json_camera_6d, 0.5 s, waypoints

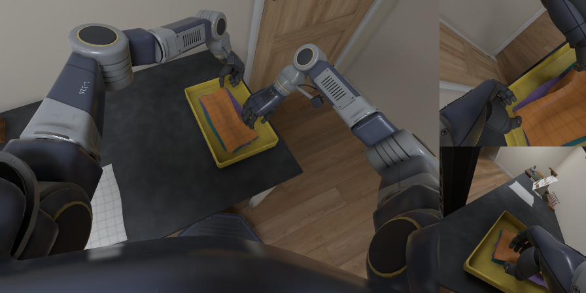R 129 -80 671, -4 45 89, -91 35 -21, 31, tips 15 24 124, 21 70 126, 4 70 125, -13 70 122, -28 72 109. L 31 -236 744, -25 51 83, -88 24 -41, 32, tips 14 -23 125, 21 -71 126, 4 -70 126, -13 -71 122, -27 -73 109. Base. Head 6 64. Camera 652, 0 -43 -90
{"right": {"position": [0.129, -0.080, 0.671], "rotation": [0.406, 0.825, -0.393, -0.913, 0.347, -0.214], "gripper": 0.031, "thumb": [0.015, 0.024, 0.124], "index": [0.021, 0.070, 0.126], "middle": [0.004, 0.070, 0.125], "ring": [-0.013, 0.070, 0.122], "little": [-0.028, 0.072, 0.109]}, "left": {"position": [0.031, -0.236, 0.744], "rotation": [0.403, 0.828, -0.390, -0.882, 0.237, -0.408], "gripper": 0.032, "thumb": [0.014, -0.023, 0.125], "index": [0.021, -0.071, 0.126], "middle": [0.004, -0.070, 0.126], "ring": [-0.013, -0.071, 0.122], "little": [-0.027, -0.073, 0.109]}, "base": [0.000, 0.000, 0.000], "head": [0.101, 1.120]}

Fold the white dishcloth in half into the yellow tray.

{"right": {"position": [0.123, -0.093, 0.638], "rotation": [0.406, 0.823, -0.397, -0.914, 0.369, -0.170], "gripper": 0.036, "thumb": [0.015, 0.021, 0.124], "index": [0.021, 0.072, 0.126], "middle": [0.004, 0.073, 0.125], "ring": [-0.013, 0.072, 0.122], "little": [-0.028, 0.074, 0.109]}, "left": {"position": [0.031, -0.252, 0.713], "rotation": [0.403, 0.824, -0.399, -0.906, 0.299, -0.298], "gripper": 0.036, "thumb": [0.015, -0.021, 0.125], "index": [0.021, -0.073, 0.126], "middle": [0.004, -0.072, 0.126], "ring": [-0.013, -0.073, 0.122], "little": [-0.027, -0.075, 0.109]}, "base": [0.000, 0.000, 0.000], "head": [0.101, 1.119]}
